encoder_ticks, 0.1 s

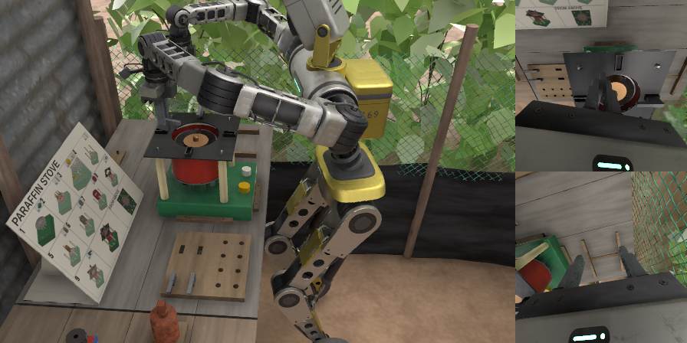R joints 112 69 -104 100 -81 95 42, 423 -363 236, 0 0 -100, -20 -98 0, 64. L joints 113 5 -101 69 -65 90 37, 476 -19 283, 0 0 -100, -43 -90 0, 9. Torso joints 396. Base. Camera 363 1114 947, -10 -79 -60, -99 13 0
3326,2832,860,3191,1125,3131,2531,64,3331,2101,894,2836,1304,3070,2464,9,396,0,0,2048

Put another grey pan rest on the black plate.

3326,2832,860,3191,1125,3131,2530,64,3321,2035,886,2749,1312,3067,2548,6,396,0,0,2048
